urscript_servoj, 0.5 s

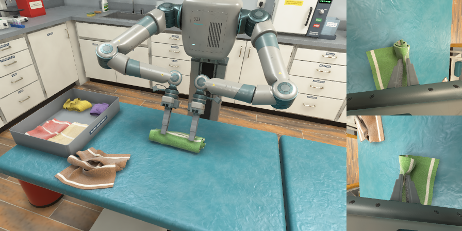R joints 72 28 -107 124 29 -87 15, 552 -85 53, 55 0 -84, -84 -1 -55, 9. L joints 60 25 -93 121 26 -94 4, 554 54 54, 54 0 -84, 84 0 54, 11. Torso joints 698. Base. Camera 1355 207 724, -79 -24 -56, -31 95 3
servoj([1.2511, 0.4840, -1.8644, 2.1583, 0.5083, -1.5189, 0.2597]) # right
rq_move(238) # right
servoj([1.0541, 0.4394, -1.6152, 2.1126, 0.4582, -1.6421, 0.0762]) # left
rq_move(233) # left
set_torso([0.698])
set_base([0.000, 0.000, 0.0000])

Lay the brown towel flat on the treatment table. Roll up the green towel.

servoj([1.1275, 0.4341, -2.0254, 2.2449, 0.0847, -1.7340, 0.4230]) # right
rq_move(241) # right
servoj([0.9471, 0.4167, -1.7928, 2.2026, 0.0279, -1.7675, 0.1999]) # left
rq_move(237) # left
set_torso([0.696])
set_base([0.000, 0.000, -0.0003])
